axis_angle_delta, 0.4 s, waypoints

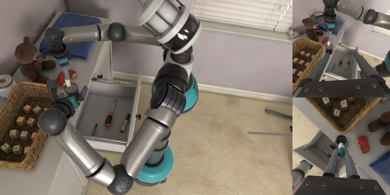R 511 9 448, 0 -1 -100, 73 -68 1, 21. L 366 185 585, 22 -82 -52, -86 -41 29, 80. Camera 58 597 1199, 5 -61 -79, -97 -22 10

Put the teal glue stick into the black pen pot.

right position: 0.1 -0.2 -6.4; rotation: 0.57 -0.73 0.37 0.1; gripper: 1.8
left position: 0.0 0.0 0.0
